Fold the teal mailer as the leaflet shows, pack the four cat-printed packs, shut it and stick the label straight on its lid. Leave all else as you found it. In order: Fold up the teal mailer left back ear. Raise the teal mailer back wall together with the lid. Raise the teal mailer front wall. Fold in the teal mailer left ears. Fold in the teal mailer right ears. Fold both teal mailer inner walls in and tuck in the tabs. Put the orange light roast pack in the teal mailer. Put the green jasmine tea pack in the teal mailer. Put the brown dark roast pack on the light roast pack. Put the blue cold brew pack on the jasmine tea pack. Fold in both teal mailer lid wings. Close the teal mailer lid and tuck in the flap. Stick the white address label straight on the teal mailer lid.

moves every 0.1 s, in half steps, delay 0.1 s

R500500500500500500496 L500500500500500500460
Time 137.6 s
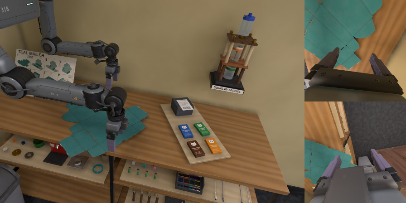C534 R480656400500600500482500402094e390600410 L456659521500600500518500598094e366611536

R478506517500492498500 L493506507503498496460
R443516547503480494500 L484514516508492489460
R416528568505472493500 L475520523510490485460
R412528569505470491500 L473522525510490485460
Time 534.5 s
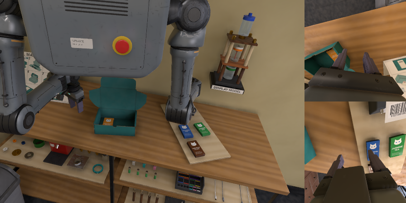C534 R555679481500600500597500526077e539610403 L418669465500600509416495555050e405608372

R621506501501492498500e550494525
R620512503499492497500e576486522
R618524502498492499500
R611534503500492500500
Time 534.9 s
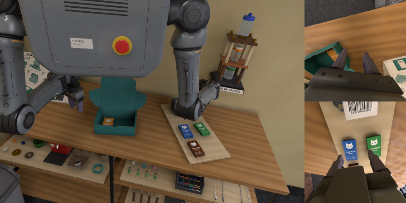C534 R582681482500600500595500531077e550609409 L418669465500600509416495555050e405608372

R588534501503494499500
R562528500501496498500
R529518500
R508506502
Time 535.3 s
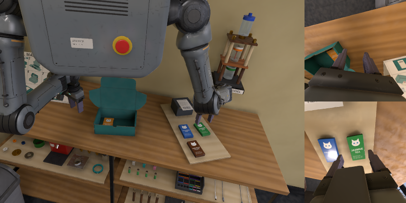C534 R600688482500600500594500535077e566603412 L418669465500600509416495555050e405608372

hold
hold
R503522499
R507546499500500500497
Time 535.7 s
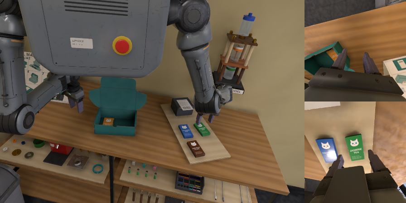C534 R600689482500600500594500535077e567603412 L418669465500600509416495555050e405608372

R507554499
R503550499
R501538498
R501524498502500501497
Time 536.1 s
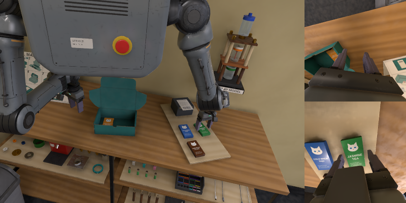C534 R601700482500600500594500535074e570602415 L418669465500600509416495555050e405608372

R502512501
R500504500500500500497
hold
R500498500500500500497
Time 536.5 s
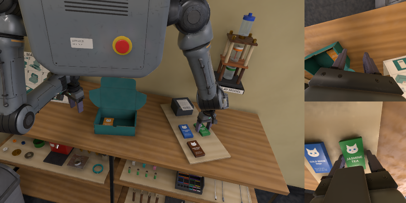C534 R601703482500600500594500535068e570601416 L418669465500600509416495555050e405608372

R500500500
R500500500500500500497
hold
R500500500500500500497
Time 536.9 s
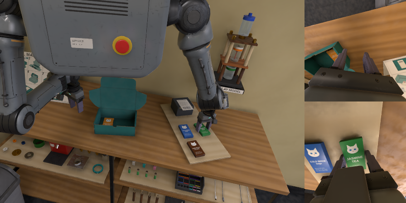C534 R601703482500600500594500535062e570601416 L418669465500600509416495555050e405608372

hold
R500500500500500500497
hold
R500500500500500500497
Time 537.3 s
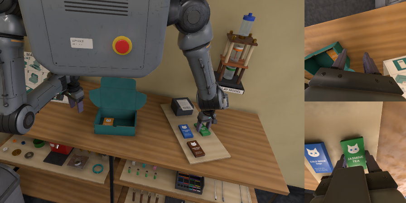C534 R601703482500600500594500535057e570601416 L418669465500600509416495555050e405608372

hold
R500496500500500500497
R500482500500500500497
R500464500500500500497
R497440501500500500497
R490420502
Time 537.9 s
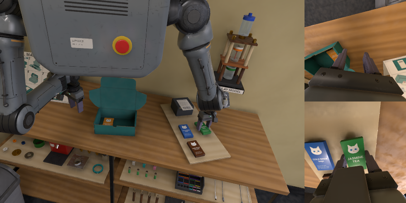C534 R601699482500600500594500535057e570602414 L418669465500600509416495555050e405608372

R467412500500502500497e454520490
R438418500500504500500e414534504
R408450499500508500500e380540506
R389482497498510499500e382530493
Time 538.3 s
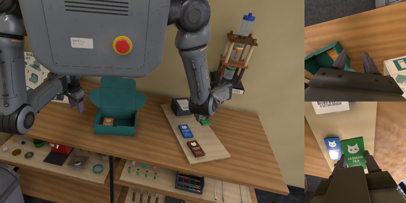C534 R594680482500600501594500534056e559606411 L418669465500600509416495555050e405608372

R380498497497510501500e410516476
R382502498499510502500
R383504501500510500500
R381504500500508500500
